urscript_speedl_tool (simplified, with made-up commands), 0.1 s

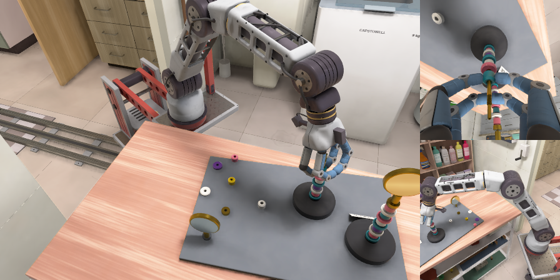R 236 605 461, 20 94 -28, 82 0 57, 15, tips 18 -17 131, 18 15 131, -18 6 127, -18 -6 127. Base. Camera 1607, -5 71 70, 100 7 0

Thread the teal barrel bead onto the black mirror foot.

speedl(in_tool([0.009, 0.002, 0.026, 0.00, 0.00, 0.00]), a=5)
rq_move(223)
set_thumb([0.000, -0.015, 0.005])
set_index([0.000, 0.026, 0.010])
set_middle([0.000, 0.010, 0.005])
set_ring([0.000, -0.010, 0.005])
set_base([0.000, 0.000, 0.00])
